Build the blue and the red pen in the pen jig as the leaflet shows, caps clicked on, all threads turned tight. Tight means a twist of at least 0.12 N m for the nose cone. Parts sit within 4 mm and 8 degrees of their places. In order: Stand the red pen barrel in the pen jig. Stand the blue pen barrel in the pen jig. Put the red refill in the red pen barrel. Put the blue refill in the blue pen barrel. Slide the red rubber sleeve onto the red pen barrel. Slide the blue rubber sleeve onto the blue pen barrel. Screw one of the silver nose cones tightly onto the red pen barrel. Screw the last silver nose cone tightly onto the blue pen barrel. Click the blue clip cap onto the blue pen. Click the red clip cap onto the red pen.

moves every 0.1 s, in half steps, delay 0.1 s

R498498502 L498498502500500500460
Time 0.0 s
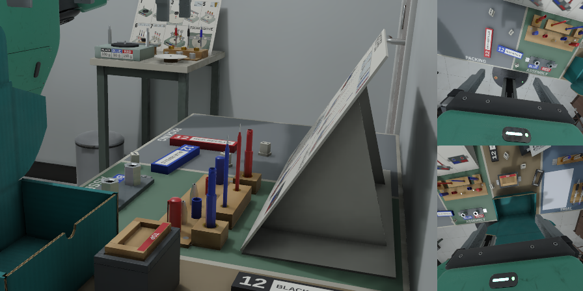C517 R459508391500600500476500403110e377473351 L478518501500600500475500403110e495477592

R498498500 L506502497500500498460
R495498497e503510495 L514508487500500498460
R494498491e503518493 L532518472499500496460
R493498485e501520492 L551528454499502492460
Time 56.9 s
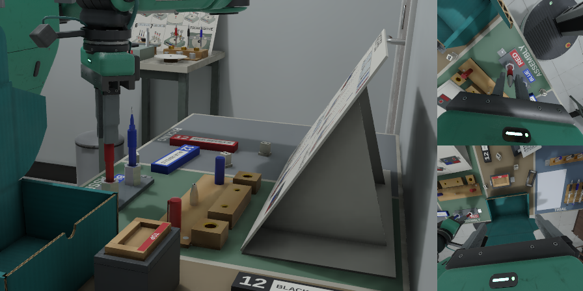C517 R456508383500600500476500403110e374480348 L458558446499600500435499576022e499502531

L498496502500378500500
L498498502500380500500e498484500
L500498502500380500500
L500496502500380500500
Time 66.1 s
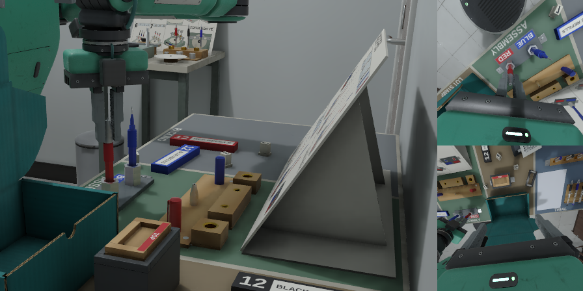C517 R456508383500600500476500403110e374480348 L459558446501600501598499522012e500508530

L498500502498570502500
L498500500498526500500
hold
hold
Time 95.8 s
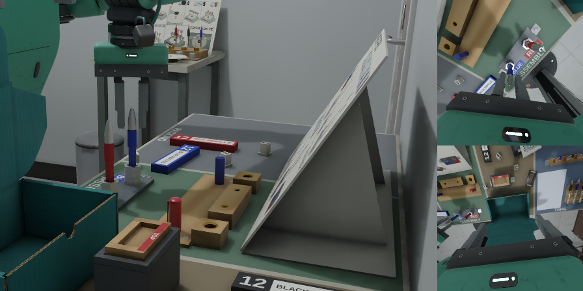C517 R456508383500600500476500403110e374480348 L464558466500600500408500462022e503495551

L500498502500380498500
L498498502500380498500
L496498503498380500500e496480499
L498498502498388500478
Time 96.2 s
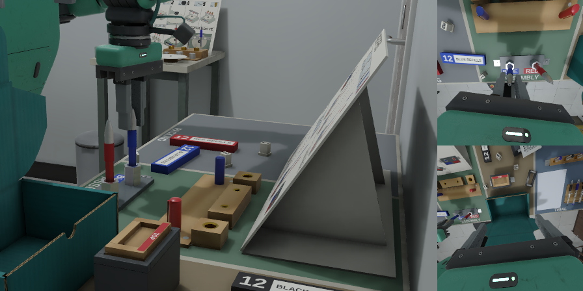C517 R456508383500600500476500403110e374480348 L464558466500600500472500404022e502490550

L500498502500430500500
L498498502500474500500
hold
L499498504500510500500
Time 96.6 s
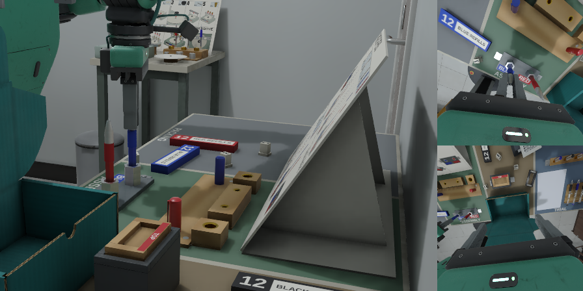C517 R456508383500600500476500403110e374480348 L464558466500600500504500400012e502488550

L499498504500550500500
L498500502500594500500e504518501
L498500502500616500500
L498500502500620500500
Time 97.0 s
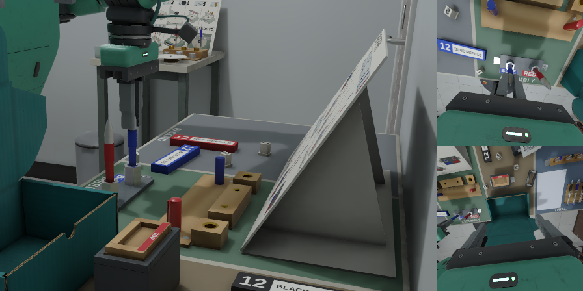C517 R456508383500600500476500403110e374480348 L464558466500600499448499414012e503492551

L498500502500620500500e504520499
L498500500500620500500
L498500500500622500500
L498500502500622500500
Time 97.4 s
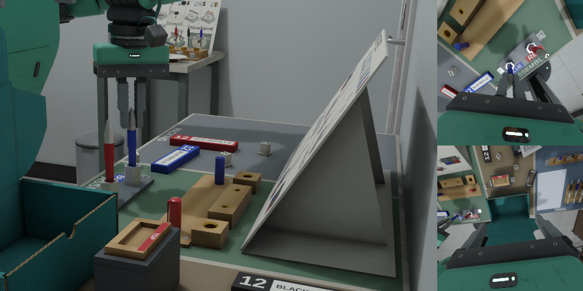C517 R456508383500600500476500403110e374480348 L464558466500600500401500487012e503496551

L498500502498620500500e502518500
L498500502498620500500
L498500500500622500500
L498500500500622500500
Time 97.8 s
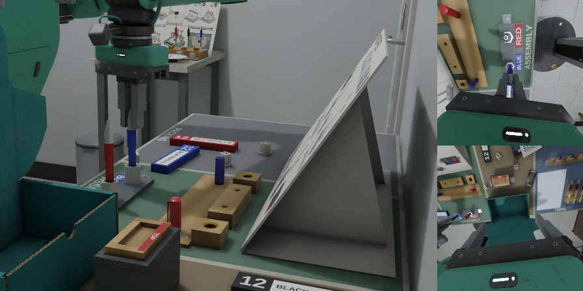C517 R456508383500600500476500403110e374480348 L465558466500600500428500569012e504500551

L496500501500620500500e502514498
L496500503498620502500
L496500503498620502500
L498500502500622502500
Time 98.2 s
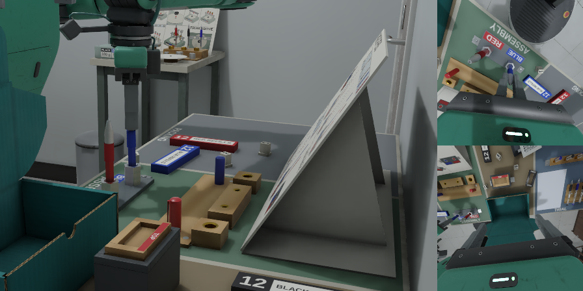C517 R456508383500600500476500403110e374480348 L465558466500600500509500600012e504503551

L498500502500622500500e499508496
L498500502500622500500
L496500503500620502500
L498500502500620502500
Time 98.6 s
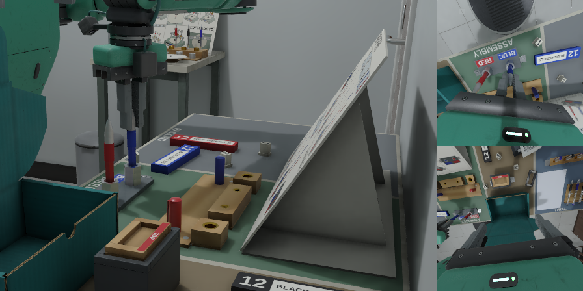C517 R456508383500600500476500403110e374480348 L464558466500600501584500555012e504505550

L498500502500620502500e502514502
L498500502498610500500
L498500502498570500500
L498500502500526500500
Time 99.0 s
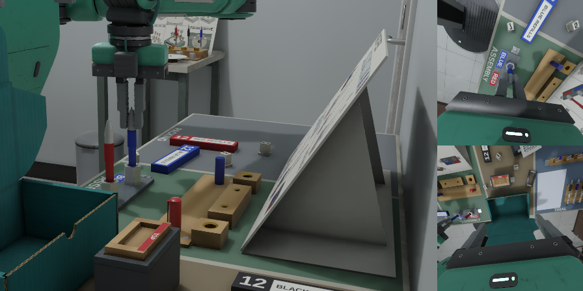C517 R456508383500600500476500403110e374480348 L465558466500600500599500484012e504507550

L498500502
hold
L498500502500500500510
hold
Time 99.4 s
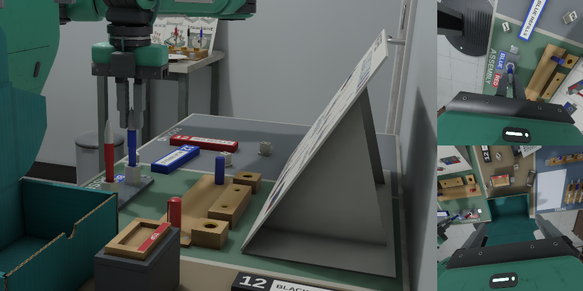C517 R456508383500600500476500403110e374480348 L465558466500600501598500482014e504507550

hold
hold
L498498502498490500500
L498498502498450500500e501496504
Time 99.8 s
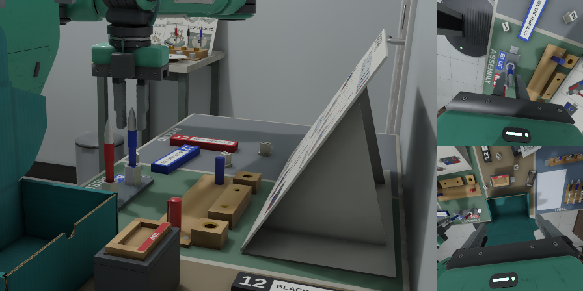C517 R456508383500600500476500403110e374480348 L464559466500600500599500485022e504508550

L498498502500406500500
L498498502500386500500e500490502
L498498502500380500500
L498498502500380500500
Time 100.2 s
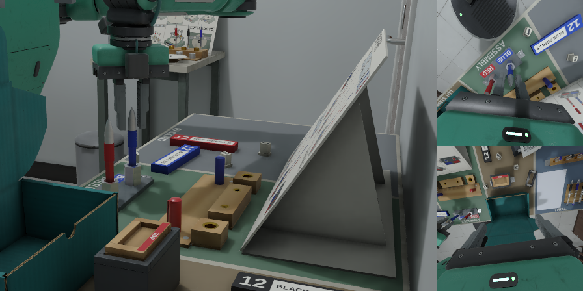C517 R456508383500600500476500403110e373480348 L464559466500600500581500558022e504506550

L498498502500380500500e498486498
L498498502500380500500
L498498502500380498500
L498498502500380498500e500488502
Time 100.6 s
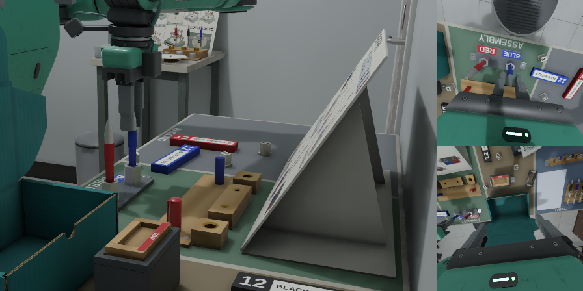C517 R456508383500600500476500403110e374480348 L464559466499600500505500600022e504503551

L498498502500380500500
L498498502500378500500e498484498
L498500502500378500500
L498498502500378500500
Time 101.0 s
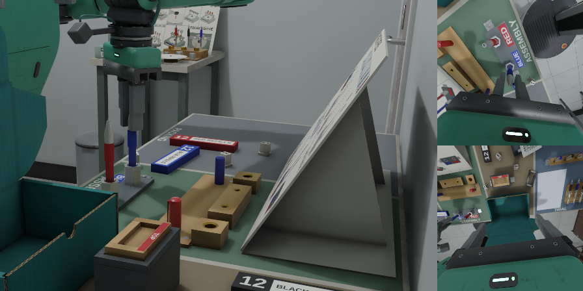C517 R456508383500600500476500403110e374480348 L464559466500600500425500566022e504500551

L498498502500380500500e498484498
L498498502500380500500
L498498502500380500500
L498498502500380500500e495480497
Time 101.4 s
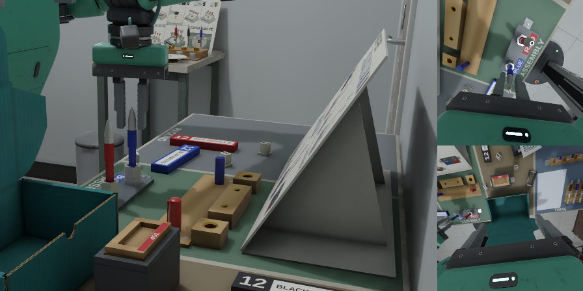C517 R456508383500600500476500403110e374480348 L464559466500600500401500483022e503497551

L498498502500380500500
L498498502500380498500
L498498502500380498500e495478497
L498498502498378500500
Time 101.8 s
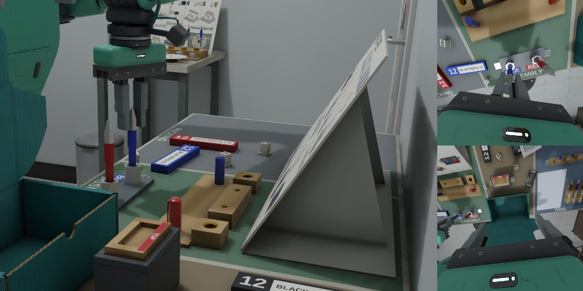C517 R456508383500600500476500403110e374480348 L464559466500600500451500413022e502492550

L498498502498388500478
L498500502500430500500
L498498502500474500500
hold
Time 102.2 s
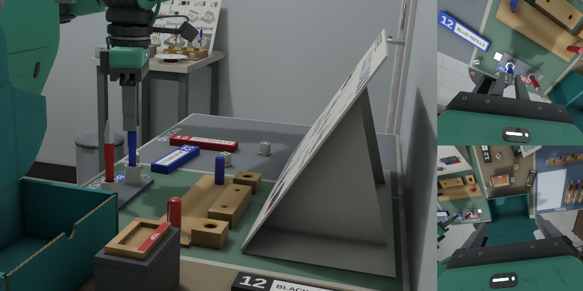C517 R456508383500600500476500403110e374480348 L464559466500600500503500400022e502489550

hold
hold
hold
hold
L498498502500508500500
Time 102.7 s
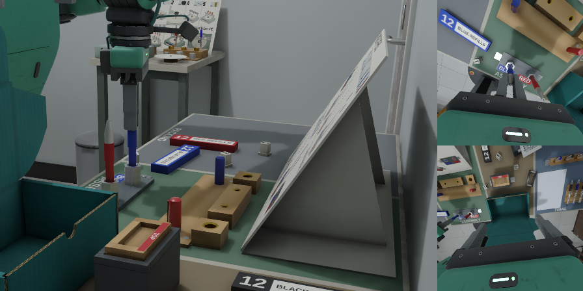C517 R456508383500600500476500403110e374480348 L464559466500600500503500400012e502489550

L498500502500550500500
L500500502500594500500e504516499
L500500502500614500500
L498500502500620500500
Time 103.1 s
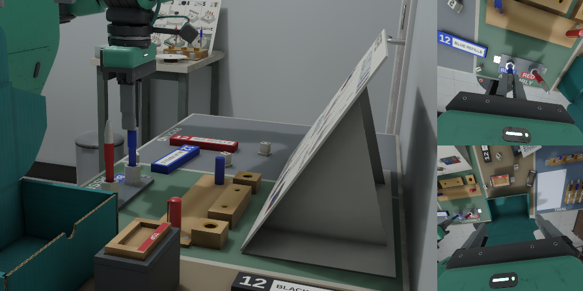C517 R456508383500600500476500403110e374480348 L464559466500600500458500409012e503492551

L498500502500620500500
L498500500500620500500e504518501
L498500500498620500500
L498500500498622500500
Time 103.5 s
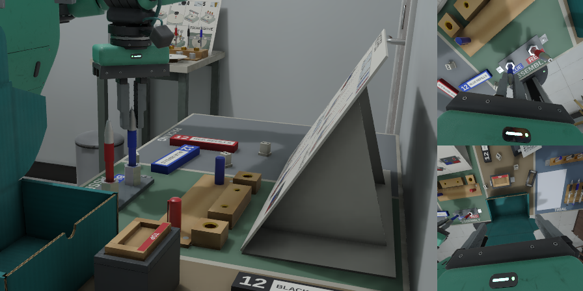C517 R456508383500600500476500403110e374480348 L465559466500600500403500475012e503496551

L498500502500622500500
L498500502500620500500e502514500
L496500501500620500500
L496500501500622500500
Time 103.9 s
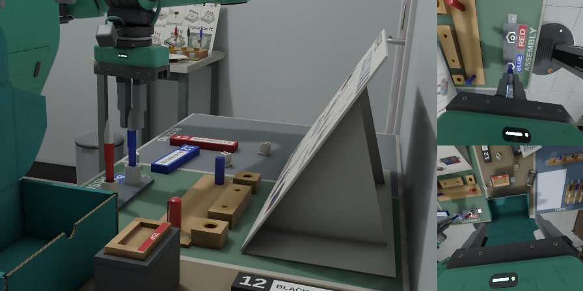C517 R456508383500600500476500403110e374480348 L465559466500600500420500560012e504500551

L496500503500622502500
L496500503498620502500e503518504
L496500503498620502500
L496500503500620502500
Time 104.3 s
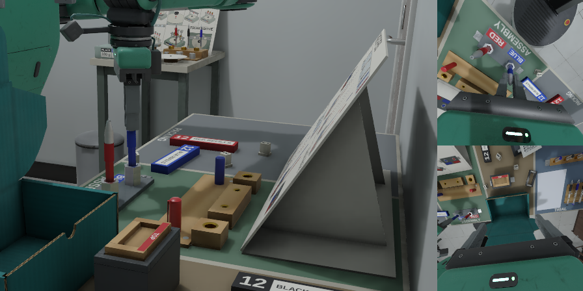C517 R456508383500600500476500403110e373480348 L465559466500600500497500600012e504503551

L496500503500616500500
L496500503500610500500e499510496
L498500502500600500500
L498500502500590502500
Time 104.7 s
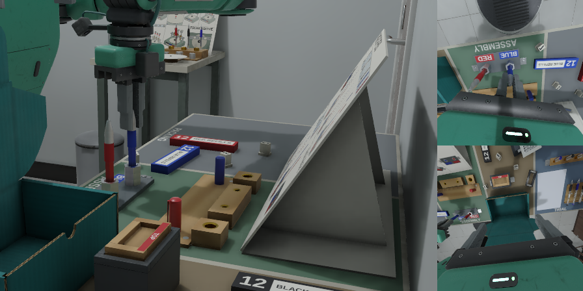C517 R456508383500600500476500403110e374480348 L464559466500600500572500570012e504505550

L498500502500578502500
L498500502500564500500
L498500500500536500500
L498500500498514500500
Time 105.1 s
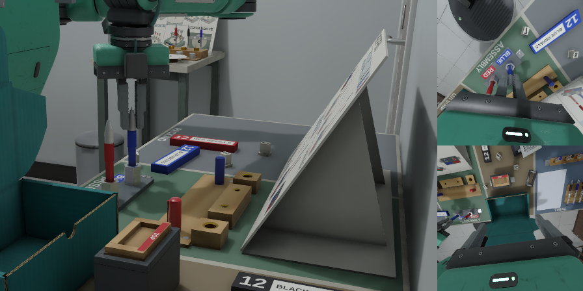C517 R456508383500600500476500403110e374480348 L465559466500600501597500525012e504507550

hold
hold
L498500502500516500500e500496500
L498500502500530500500
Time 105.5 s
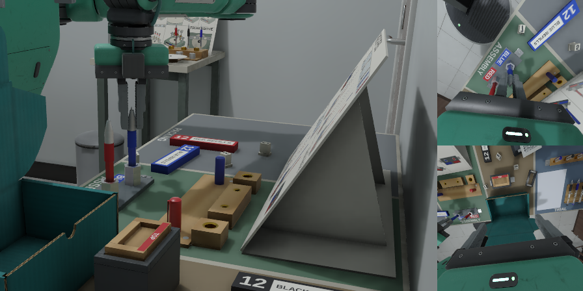C517 R456508383500600500476500403110e374480348 L465559466500600500598500521012e504507550

L498500502500534500500
L498500502500534500500
L498500502500530500500
L498500502500522500500
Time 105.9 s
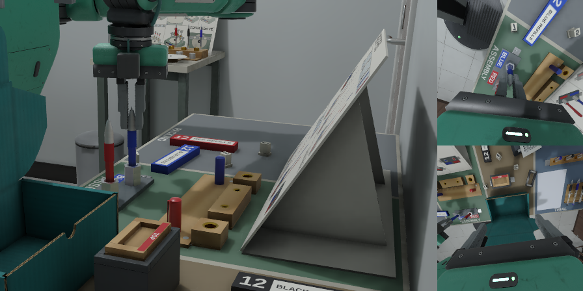C517 R456508383500600500476500403110e373480348 L465559466500600501600500497012e504507550

L498500502500504500500
L496500503500486500500
L496500503500484500500
L498500502500490500512
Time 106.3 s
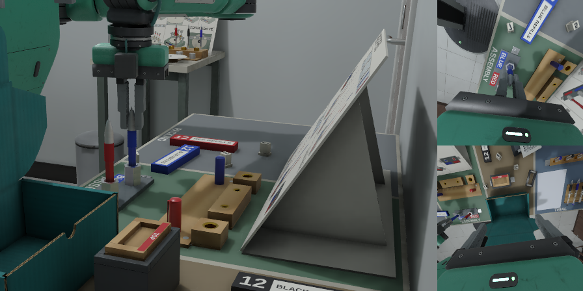C517 R456508383500600500476500403110e374480348 L465559466500600501600500497012e504507550

hold
hold
hold
L498496502498498500505
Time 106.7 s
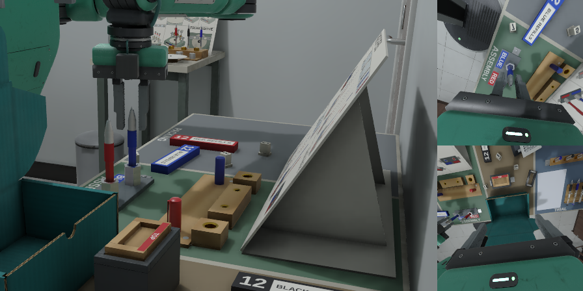C517 R456508383500600500476500403110e374480348 L465559466500600501600500500024e504507550

L498482502
L498466502500500500500
L498452502
L502448502500498500500
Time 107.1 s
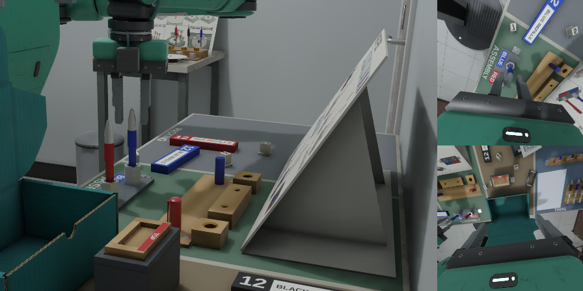C517 R456508383500600500476500403110e374480348 L464554466500600500600500500029e504504550

L515464503500486500500e500476510
L526484508500468500500
L530496509500446500500
L532502506500426498500
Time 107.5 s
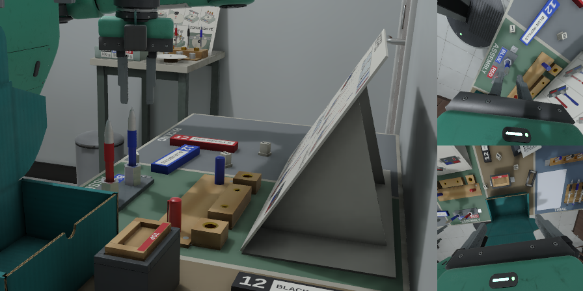C517 R456508383500600500476500403110e374480348 L468548466499600500599501517029e504501553

L534506506500408498500e501492518
L532508506500396500500e499486514
L530508507500392500500
L530510509500390498500
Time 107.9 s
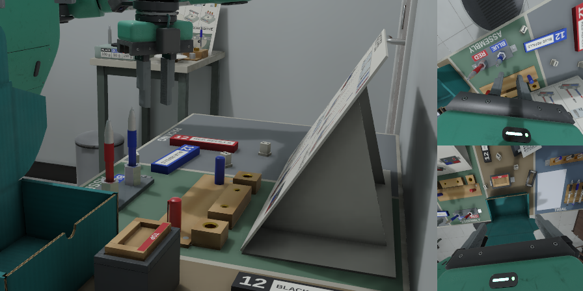C517 R456508383500600500476500403110e374480348 L476550467499600500564500576029e504499557

L530510507500390498500
L530512507500390500500e500494510
L530512507500392500500e500492510
L530512507500392500500e500496510
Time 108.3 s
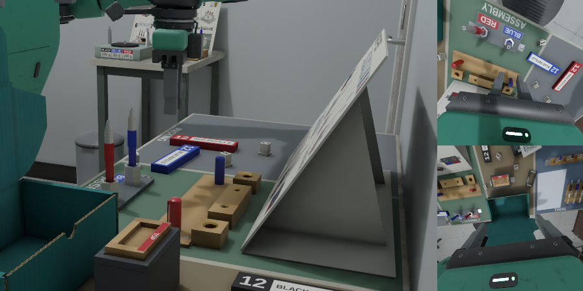C517 R456508383500600500476500403110e373480348 L482552468499600500489500599029e504498560

L528514507500390500500e499498506
L528516507500390500500e499496506
L528516507500390500500e499496506
L526518508500390500500e499498508
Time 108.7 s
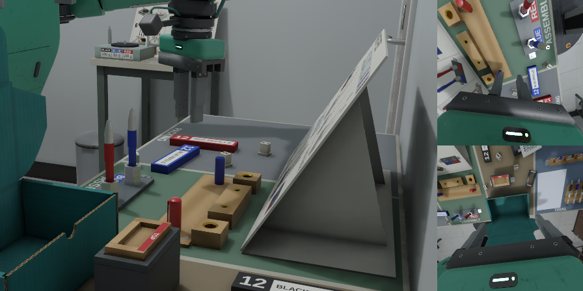C517 R456508383500600500476500403110e373480348 L489556469499600500420499560029e504497562

L525518506500392500500
L525518506502390500500
L523522506502390500500
L521524506500394498500e500500502
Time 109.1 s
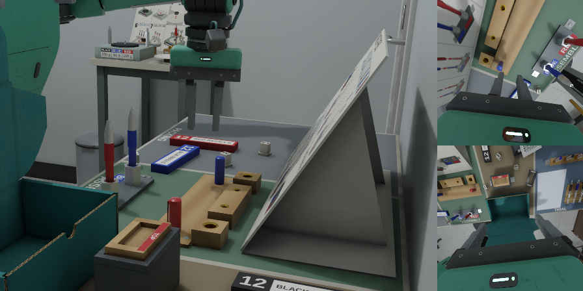C517 R456508383500600500476500403110e373480348 L495560470499600500402499483029e504497563

L519526507500406498500e500500502
L517524505500422498500e500504502
L513526504500444500500
L509520503500466500500
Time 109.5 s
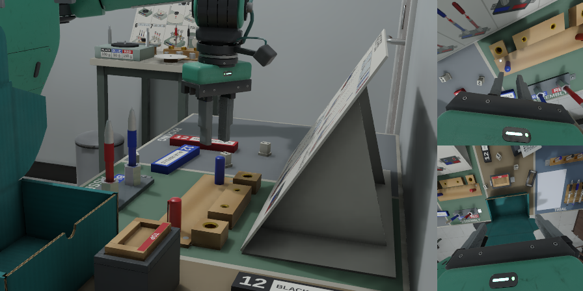C517 R456508383500600500476500403110e374480348 L499566470500600499432499427029e504498563

L505512503500484500500
hold
hold
hold
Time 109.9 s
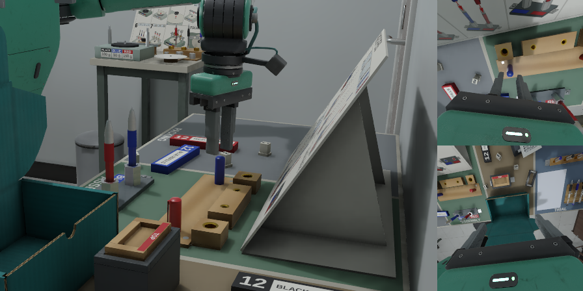C517 R456508383500600500476500403110e374480348 L500568470499600499440499420029e505499563

L498516502
L500532502
L500534502
L498524500498500498500
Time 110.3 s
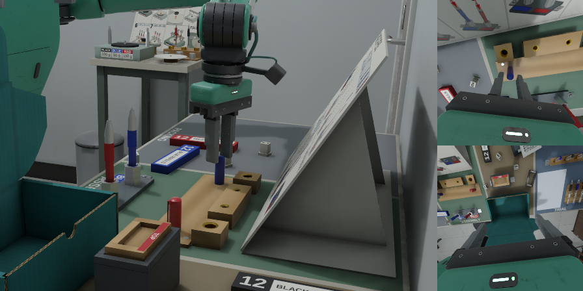C517 R456508383500600500476500403110e374480348 L501574470499600500440499420029e505502563

L498512500
L498502502500502500471
hold
L498498502500500500500
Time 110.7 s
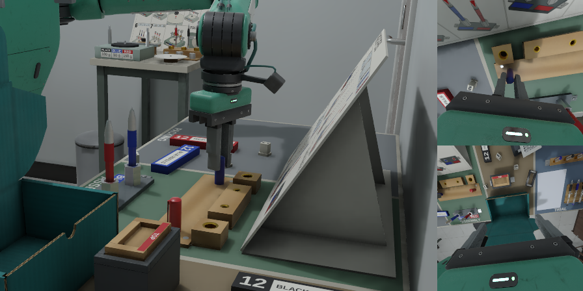C517 R456508383500600500476500403110e374480348 L500576470500600499440499420015e505503563

hold
L498496502
L498482502
L498466502e498480500
L500444502e496468503
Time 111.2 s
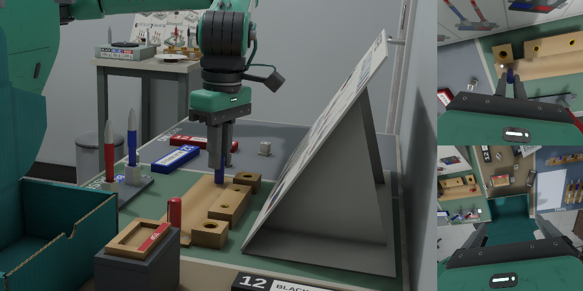C517 R456508383500600500476500403110e373480348 L500573470500600499440499420015e505501563

L498430502e495462507
L498438502500508500500
L494452503500520500500
L492460501500540500500
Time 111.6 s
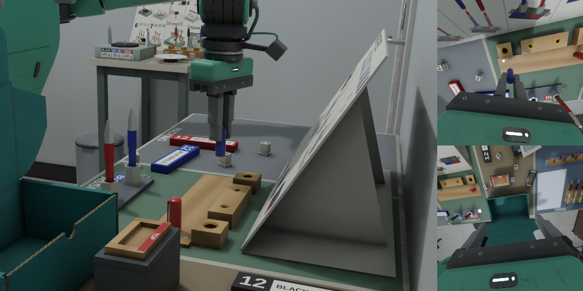C517 R456508383500600500476500403110e373480348 L500561470500600499436499423015e504494564

L486464501500562500500
L482466499498586500500
L478466500498602500500e499498496
L475468498500608500500e499494494
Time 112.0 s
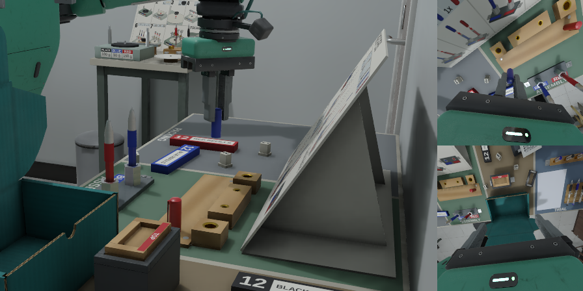C517 R456508383500600500476500403110e373480348 L497553470499600498406499465015e504493565

L473470497500610500500e500500490
L471474497500610500500e502508489
L469476499500610500500e501504492
L467478498498612500500e500504490
